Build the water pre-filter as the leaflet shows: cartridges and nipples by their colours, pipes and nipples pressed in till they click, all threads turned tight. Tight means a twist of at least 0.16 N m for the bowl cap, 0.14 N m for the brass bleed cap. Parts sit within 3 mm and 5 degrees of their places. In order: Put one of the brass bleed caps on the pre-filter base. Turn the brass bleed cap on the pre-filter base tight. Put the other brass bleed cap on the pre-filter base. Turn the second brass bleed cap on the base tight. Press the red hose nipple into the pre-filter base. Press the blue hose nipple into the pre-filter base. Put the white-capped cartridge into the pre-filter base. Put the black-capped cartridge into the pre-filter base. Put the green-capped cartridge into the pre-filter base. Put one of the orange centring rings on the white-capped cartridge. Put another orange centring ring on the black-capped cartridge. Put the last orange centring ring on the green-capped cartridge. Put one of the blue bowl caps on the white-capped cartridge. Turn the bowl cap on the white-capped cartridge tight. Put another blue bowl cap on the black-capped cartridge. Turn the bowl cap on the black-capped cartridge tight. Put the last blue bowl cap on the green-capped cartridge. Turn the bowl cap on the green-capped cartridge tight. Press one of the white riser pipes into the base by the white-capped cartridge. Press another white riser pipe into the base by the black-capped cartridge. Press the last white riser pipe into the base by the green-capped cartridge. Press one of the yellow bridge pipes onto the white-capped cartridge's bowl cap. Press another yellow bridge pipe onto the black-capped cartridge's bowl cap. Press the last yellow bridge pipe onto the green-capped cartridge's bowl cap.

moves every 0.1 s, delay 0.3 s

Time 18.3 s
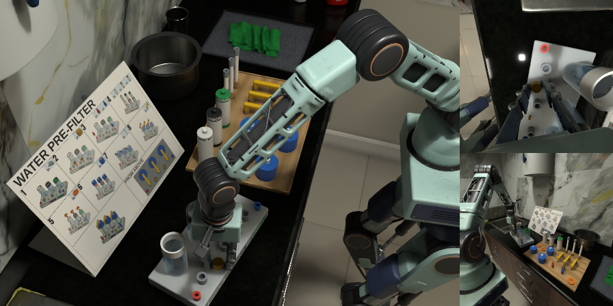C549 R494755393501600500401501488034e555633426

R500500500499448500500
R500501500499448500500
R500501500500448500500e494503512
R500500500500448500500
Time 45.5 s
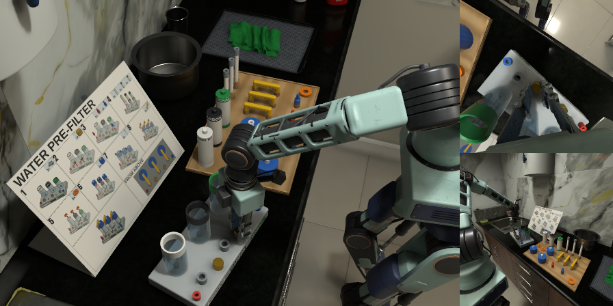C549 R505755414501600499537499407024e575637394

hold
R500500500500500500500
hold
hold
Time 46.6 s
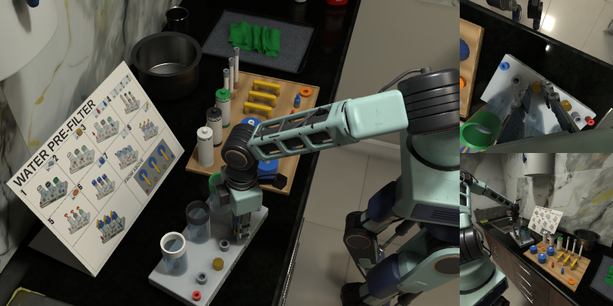C549 R505755414501600499533499406034e576637394

R501499500500468500500
R500499501500457500500
R500500501500451500500
R500500500500448500500
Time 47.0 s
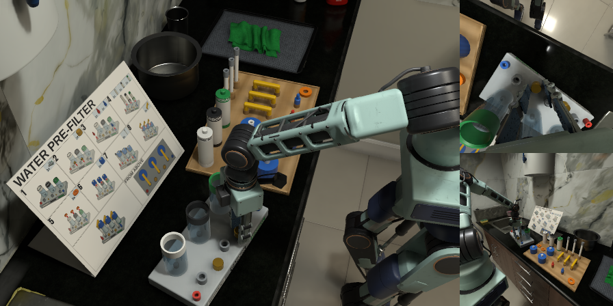C549 R506755413501600499548499412034e575635396

R500500500500447500500e496491514
R500500500500448500500
R500500500500448500500
R500500501500447500500
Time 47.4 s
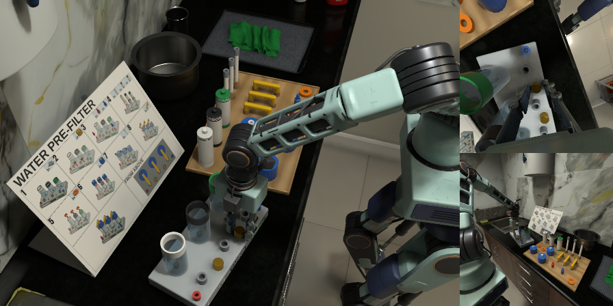C549 R506755414501600499595499469034e573630403

R500500500500447500500
R500500500500447500500
R499500500500448500500
R500500500500448499500
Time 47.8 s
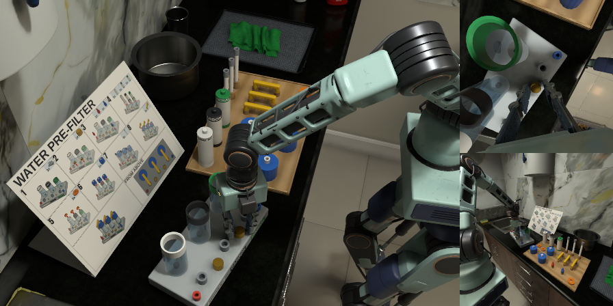C549 R506755414501600500588500548034e570626411

R500499500500447499500e495496515
R500500500499448500500
R500500500499448500500
R500500501500448500500
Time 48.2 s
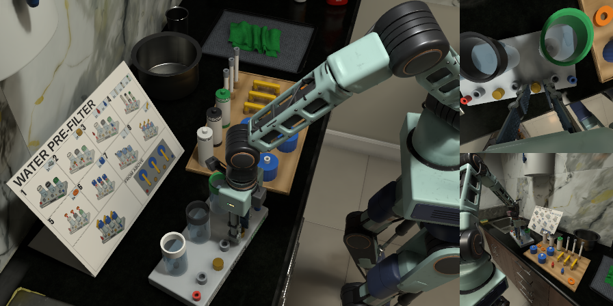C549 R506755414501600500527500596034e568624418

R500500500500448500500
R500501499500448500500
R500500500500447500500
R500500500500447500500e496500514
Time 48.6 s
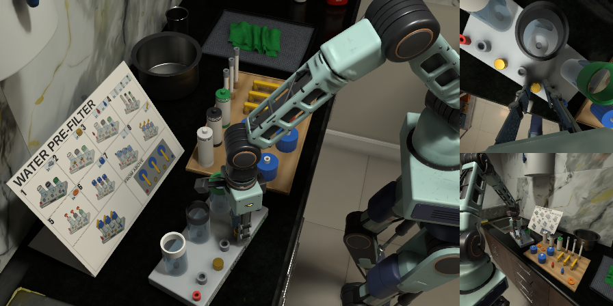C549 R506755414501600500450501586034e566622426

R500500500500448500500
R500500499500448500500
R500500500500447500500
R500500500500448499500
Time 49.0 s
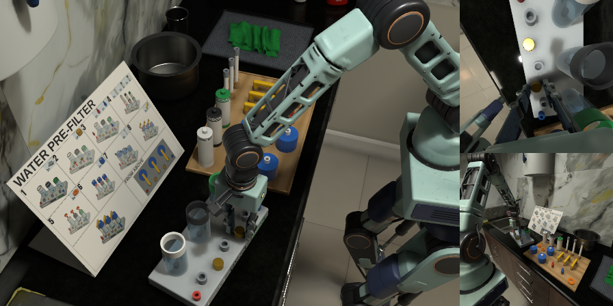C549 R506755414501600500403501523034e564622433

R501500500500448499500
R500501500499448500500
R500501500499448500500e495502515
R500500501500448500500
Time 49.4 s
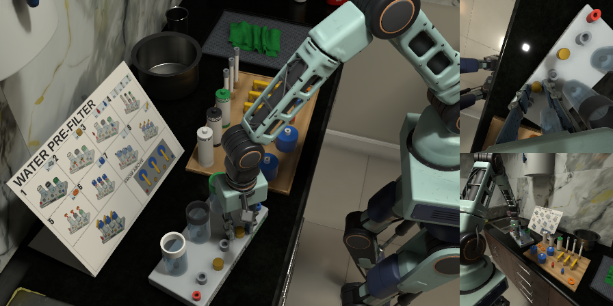C549 R506755413501600500416501446034e561623441

R500500500500448500500
R500500500500452500500
R500500500499457500500
R501500500499472500500
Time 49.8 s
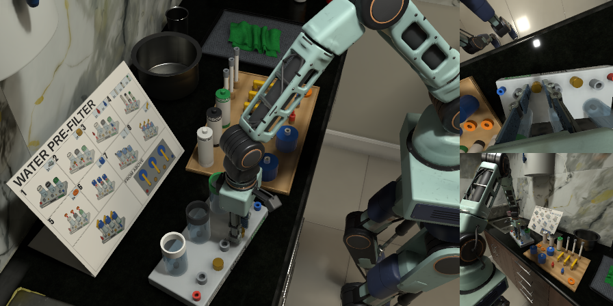C549 R506755413501600500481500402034e558624448

R500500501500489500500
R500500500
hold
R500500500500501500466
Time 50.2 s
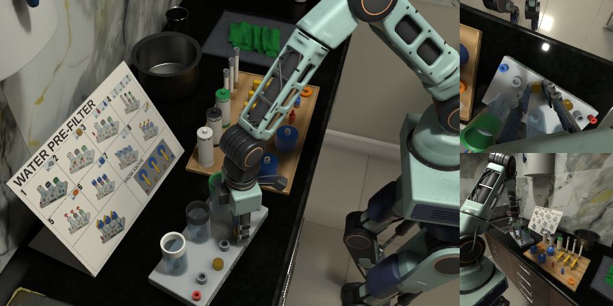C549 R506755414501600499533499406034e557625452

hold
R500500500500500500500
hold
R500500500
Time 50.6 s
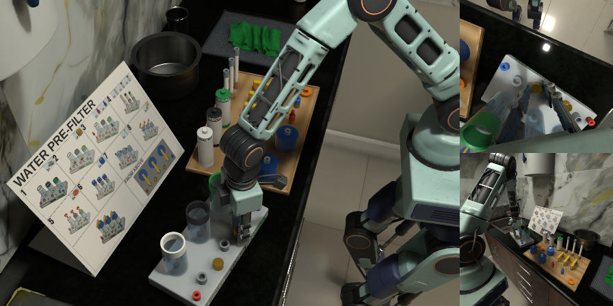C549 R506755414501600500533499405031e557625452

hold
R500500500500501500500
R500500500500514500500
R500500500500532500500
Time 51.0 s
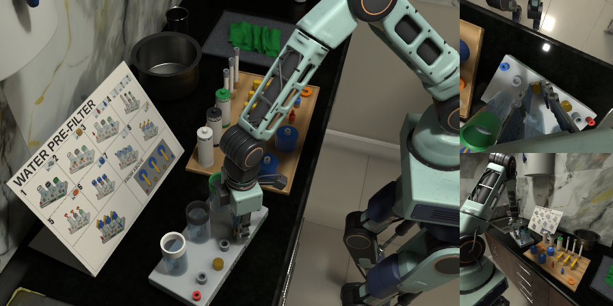C549 R506755414501600500533499406024e557625452

R500500500500544500500
R500500500500550500500e506495481
R500500500500552500500
R500500501500552500500
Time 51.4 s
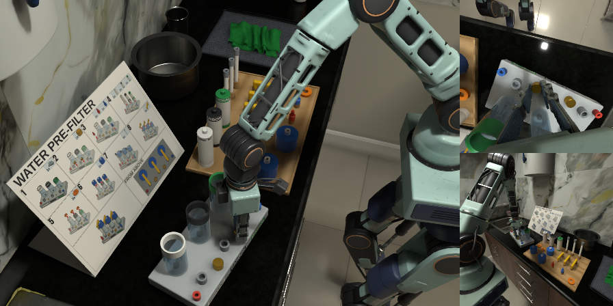C549 R506755413501600500501500400024e558624448

R500500501500552500500
R500500501500552500500
R500500501500552500500
R500500501501553500500
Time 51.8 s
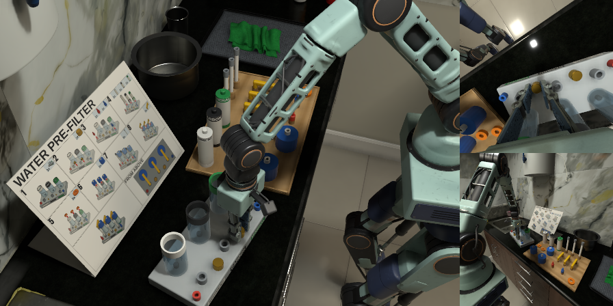C549 R506755413501600499429500429024e561623441

R500500501501553500500
R500500501500553500500e506500481
R501500501500552500500
R501500501501552499500
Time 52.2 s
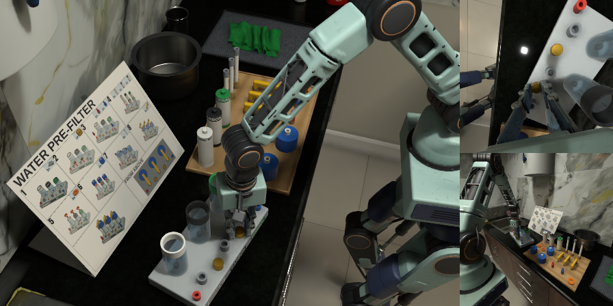C549 R505755413501600499400501502024e563622434

R501499501501553499500
R501499501500553500500
R501499501500553500500
R502499501500552499500
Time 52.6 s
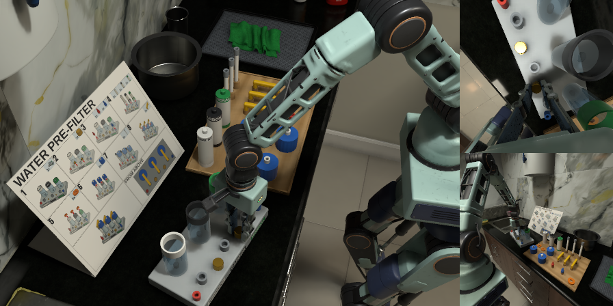C549 R505755413501600499432501573024e565623426

R502499501500552499500e506504481
R502499501500552499500
R502499500500552499500
R502499500500552499500
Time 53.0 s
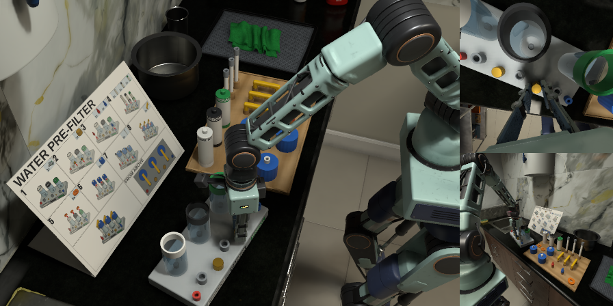C549 R505755413500600499506501600024e568624419

R502499500500552500500
R502499500500552500500
R502499500500552499500
R502499500500553499500e507510479
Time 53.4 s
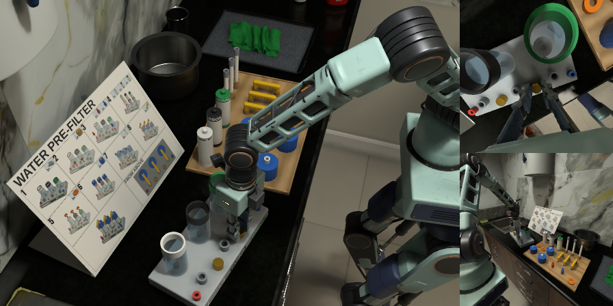C549 R505755414501600499576500565024e570626411

R502499499501553500500
R501499499501552500500
R501499499500552499500
R501499499500552500500
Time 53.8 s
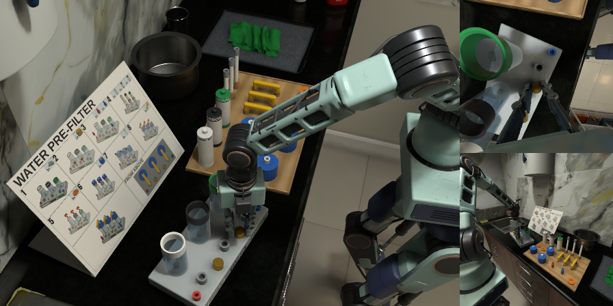C549 R505755414500600499600499491024e573630403

R501499499500549500500
R501499499500543499500
R501499499500528500500
R501499500500511500500
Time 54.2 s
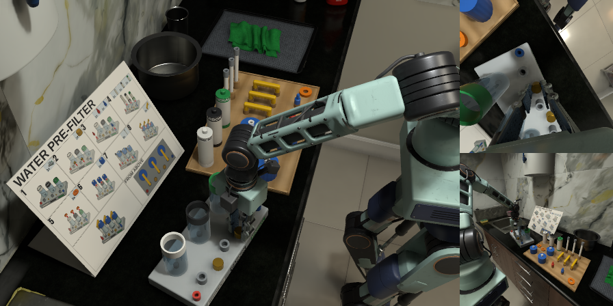C549 R505756414500600500563499422024e575635396

hold
hold
R501499500500499500510
hold
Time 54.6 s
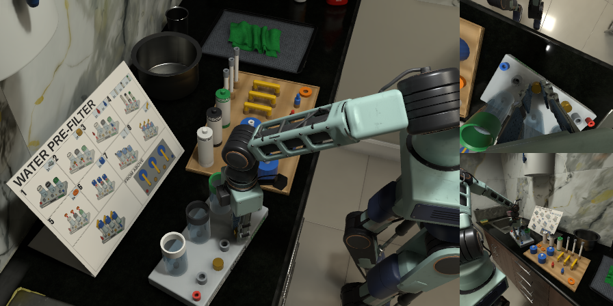C549 R506756414501600500533499406024e576637394

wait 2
R500499500
hold
R500500500500493499500
R500500500500477500500e498497505
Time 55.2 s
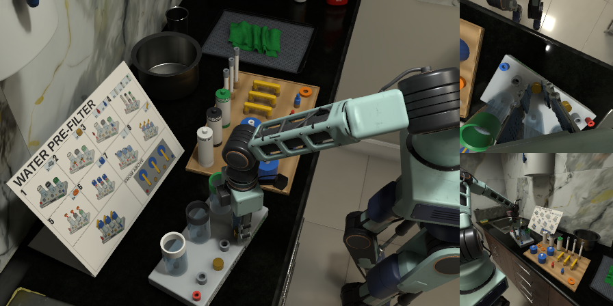C549 R506755413500600499534499406034e576636394

R500500501500462500500
R500500501500453500500
R500500500500449500500
R500500500500448500500
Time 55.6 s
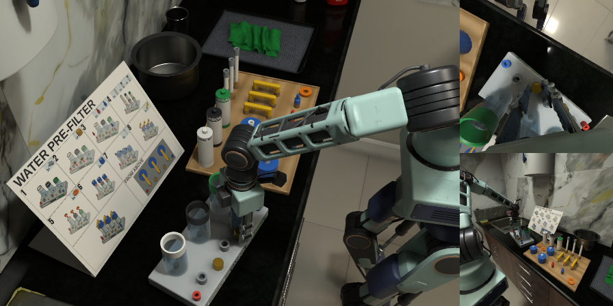C549 R506755413501600500555499417034e575635396

R500500500500447500500
R500500500500448500500e494492515
R500500500500448499500
R499500500500447500500
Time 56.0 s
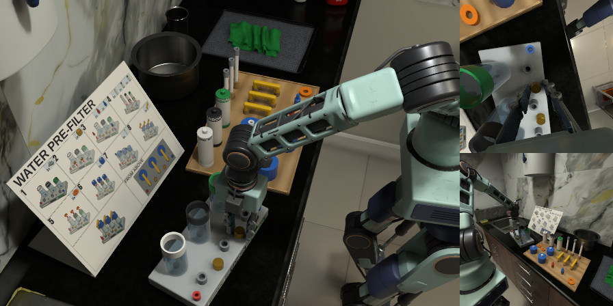C549 R506755414501600500598499479034e573629404

R499500501499448500500
R500500500499448499500
R500500500500447500500
R500500500500448500500e497495514
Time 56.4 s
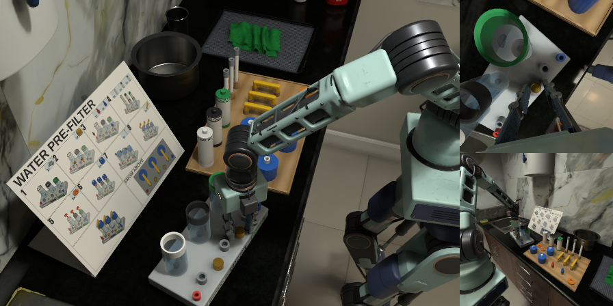C549 R505755414501600500583500556034e570626412

R500499500500448500500
R500500500500447500500
R500500500500448500500
R500500500500447500500
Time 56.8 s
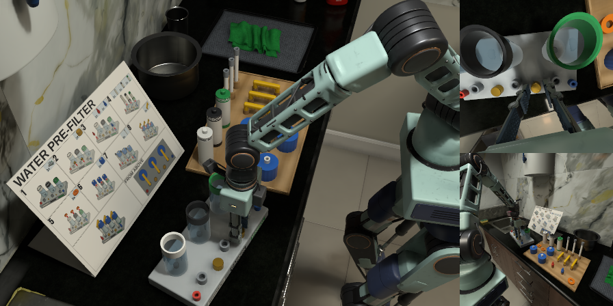C549 R506755414501600500517500599034e568624419

R500500500500448499500
R500500500500448499500
R500500500499448500500
R501500500499448500500e496499514
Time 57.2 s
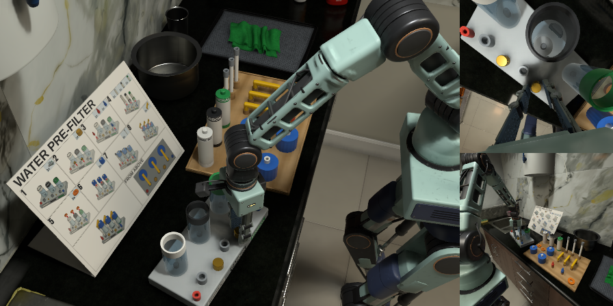C549 R506755414500600500441500580034e565623427

R501500500500448500500
R500501499500447500500
R499500500500447500500
R500500501500448500500
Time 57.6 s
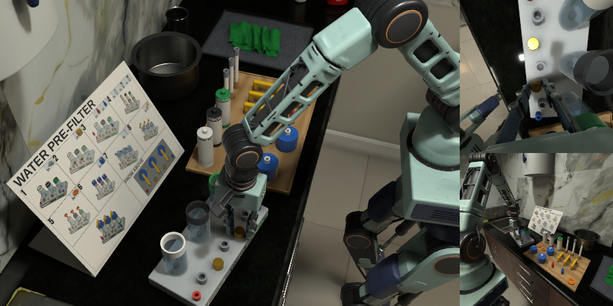C549 R506755414501600499401501514034e563622433

R501500500500447500500
R501501500500448500500
R500501500500448500500
R500500500499447500500
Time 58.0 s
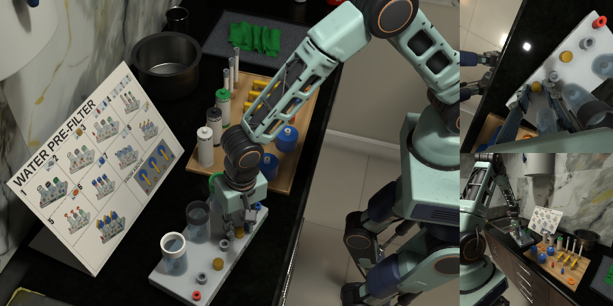C549 R506755414501600500422501438034e561623441

R499500500499450500500e495504515
R500500501500454500500
R500500500500464500500
R500500500500481500500
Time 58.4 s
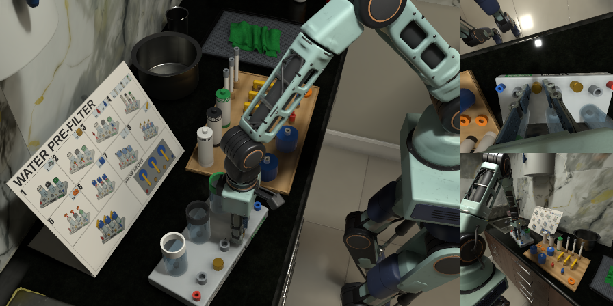C549 R506755414501600499491500400034e558624449

hold
hold
R500500500500500500500
hold
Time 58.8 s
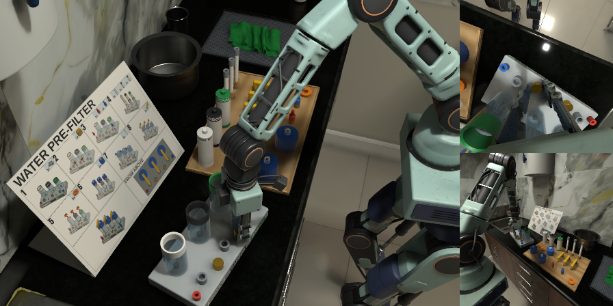C549 R506755414501600500533500406034e557625452

hold
R500500500500500500466
hold
hold
hold
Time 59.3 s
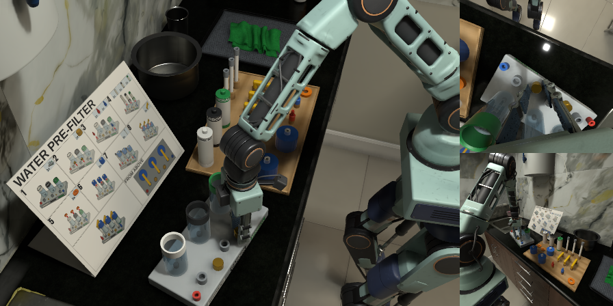C549 R506755414501600500533500406033e557625452

hold
hold
R500500500500507500500
R500500500500524500500
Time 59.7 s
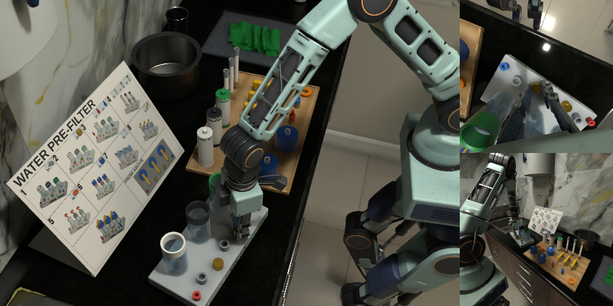C549 R506755413501600500533500406024e557625452

R500500500500539500500
R500500500500548500500
R500500500500552500500
R500500500500553500500
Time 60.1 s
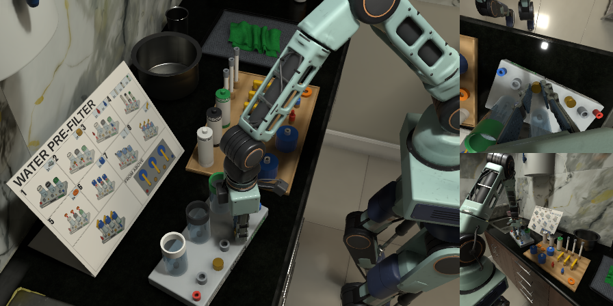C549 R506755413501600500500500400024e558624449

R500500501500553500500
R500500501500552500500e506497481
R500500501500553500500
R500500501500553500500
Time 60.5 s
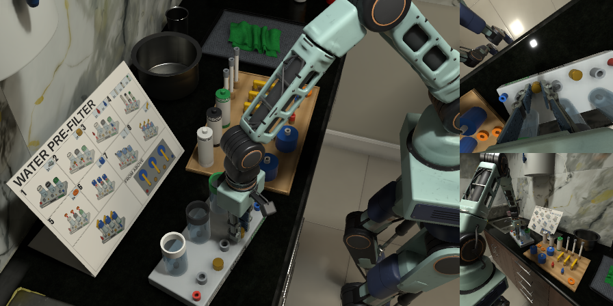C549 R506755413501600500428500430024e560623442

R500500501500553500500
R500500501500553500500
R501500501501554500500
R501499501501554500500
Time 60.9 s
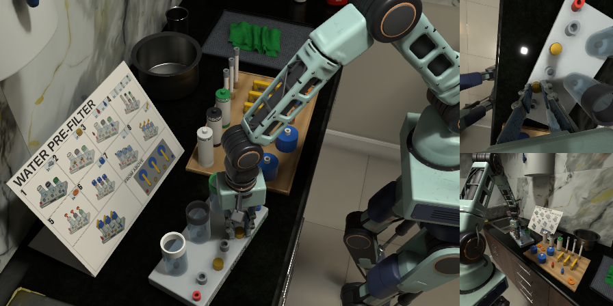C549 R505755413501600499400501504024e563622434

R501499501500553500500
R501499501500553500500e506503480
R501499501501553499500
R501499501501553499500
